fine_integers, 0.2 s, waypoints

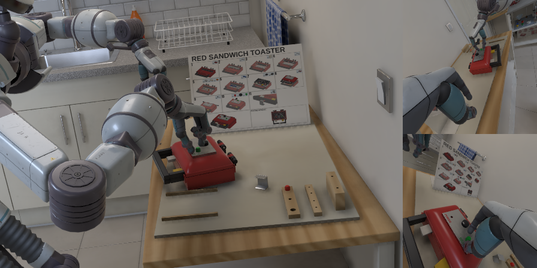R 617 9 124, 9 9 -99, 70 70 13, 10, tips 21 36 153, 24 79 155, 9 54 92. L 471 381 180, 0 0 -100, -75 67 0, 9, tips 22 -37 153, 23 -79 155, 8 -54 93. Base. Camera 729 -1576 754, -5 93 -35, 99 2 -11
61680,934,12402,11745,28545,1783,1017,2143,3615,15338,2366,7928,15475,855,5415,9227,47065,38133,17984,-12819,28681,37,940,2171,-3667,15307,2323,-7897,15492,807,-5397,9318,0,0,0

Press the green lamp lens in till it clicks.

61773,826,12399,11762,28589,1604,1004,2135,3633,15337,2366,8030,15475,853,5423,9187,47062,38133,17969,-12819,28682,38,971,2165,-3649,15309,2303,-7939,15494,848,-5388,9257,0,2,-1
